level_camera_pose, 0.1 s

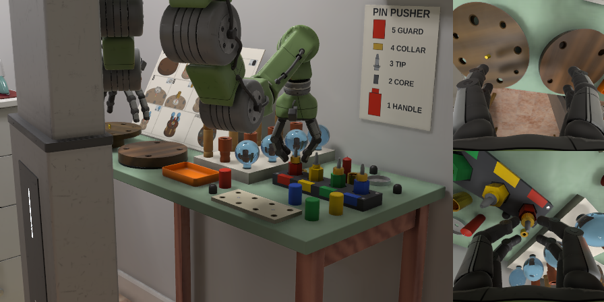R 161 378 1433, 3 99 15, -98 0 19, 28, tips 18 -22 147, 18 22 147, -18 21 146, -18 -21 147. L -283 339 1710, 0 100 0, 77 0 -64, 126, tips 18 74 147, 18 -74 147, -18 -74 147, -18 74 147. Base. Camera 448, 0 25 97, 100 0 0
R540595608503599515402500519028t500500500i500500500m500500500r500500500 L429585678500600500577500436126t500500500i500500500m500500500r500500500 B500500500

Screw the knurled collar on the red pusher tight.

R538594608496599515404500472028t500499500i500501500m500499500
